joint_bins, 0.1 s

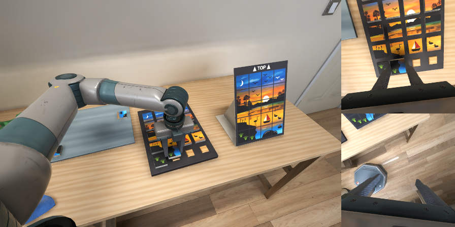R joints 3 112 5 127 -67 83 -144, 386 -463 273, 0 0 -100, 0 -100 0, 128. L joints 76 34 -86 124 78 -93 123, 471 116 60, 0 1 -100, 55 -83 -1, 50. Torso joints 632. Base. Head 17 44. Camera 133 22 611, 69 21 -70, 29 -96 0

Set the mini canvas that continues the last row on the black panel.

128 128 128 128 128 128 128 255 128 128 128 128 128 128 128 87 128 128 128 128 128 128
